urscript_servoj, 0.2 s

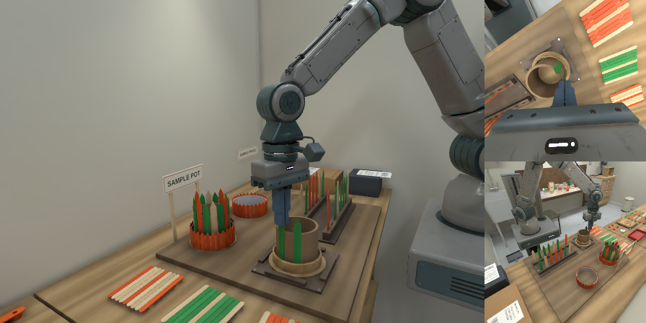R joints -31 25 22 108 -12 49 -106, 374 355 134, -1 0 -100, 27 96 0, 1. Torso joints 480. Camera 110 801 363, 61 -76 -21, -78 -62 -4
servoj([-0.5378, 0.4408, 0.3817, 1.8847, -0.2029, 0.8561, -1.8428])
rq_move(253)
set_torso([0.480])

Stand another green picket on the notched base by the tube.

servoj([-0.5405, 0.4491, 0.3792, 1.8903, -0.2088, 0.8414, -1.8380])
rq_move(255)
